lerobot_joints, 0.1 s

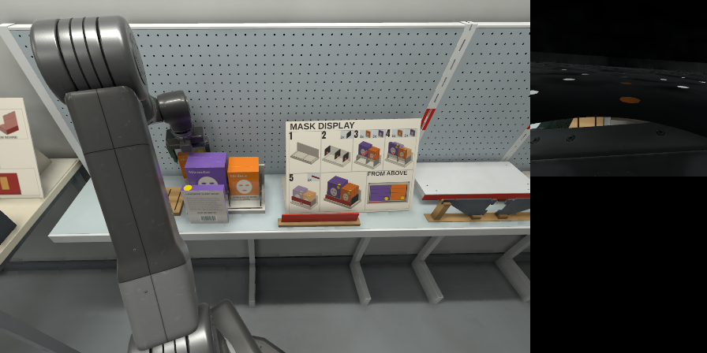R joints 18 40 78 -3 47 11, 604 -250 118, 23 -12 -97, -44 -90 0, 102. Torso joints 385. Base. Head -36 42. Camera -101 -50 653, 60 -43 -67, -59 -81 0
{"j1.pos": 17.5, "j2.pos": 40.4, "j3.pos": 77.6, "j4.pos": -3.3, "j5.pos": 47.3, "j6.pos": 10.6, "grip.pos": 93, "t1.pos": 385.3, "forward.pos": 0.0, "left.pos": 0.0, "turn_left.pos": 0.0, "pan.pos": -36.0, "tilt.pos": 42.3}

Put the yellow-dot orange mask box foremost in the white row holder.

{"j1.pos": 17.5, "j2.pos": 40.5, "j3.pos": 77.5, "j4.pos": -3.2, "j5.pos": 47.4, "j6.pos": 10.6, "grip.pos": 56, "t1.pos": 385.3, "forward.pos": 0.1, "left.pos": -0.1, "turn_left.pos": 0.0, "pan.pos": -36.0, "tilt.pos": 42.3}
